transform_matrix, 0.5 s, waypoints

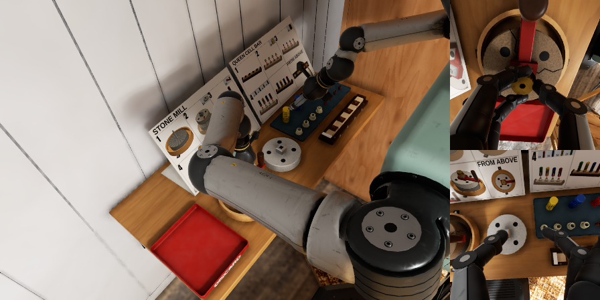R 548 -309 239, 58 -1 -82, -2 -100 0, 49, tips 0 -34 145, 23 103 129, 0 32 147, -23 103 129. L 557 -7 135, 0 0 -100, -100 -2 1, 26, tips 0 19 144, 23 0 144, 0 -25 147, -23 0 145. Base. Camera 72 479 1038, 50 -44 -74, -75 -65 -13
right matrix: 0.816 -0.016 0.577 0.548 -0.014 -1.000 -0.008 -0.309 0.577 -0.002 -0.817 0.239; gripper: 0.049; thumb: 0.000 -0.034 0.145; index: 0.023 0.103 0.129; middle: 0.000 0.032 0.147; ring: -0.023 0.103 0.129
left matrix: 0.020 -1.000 -0.005 0.557 -1.000 -0.020 -0.005 -0.007 0.005 0.005 -1.000 0.135; gripper: 0.026; thumb: 0.000 0.019 0.144; index: 0.023 0.000 0.144; middle: 0.000 -0.025 0.147; ring: -0.023 0.000 0.145
base: 0.000 0.000 0.000

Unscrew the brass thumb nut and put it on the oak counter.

right matrix: 0.817 -0.016 0.577 0.548 -0.014 -1.000 -0.008 -0.309 0.577 -0.001 -0.817 0.239; index: 0.023 0.102 0.129; middle: 0.000 0.032 0.146; ring: -0.023 0.102 0.129
left matrix: 0.014 -1.000 -0.003 0.559 -1.000 -0.014 -0.005 -0.008 0.005 0.003 -1.000 0.138; gripper: 0.012; thumb: 0.000 0.011 0.142; middle: 0.000 -0.016 0.145; ring: -0.023 -0.001 0.145
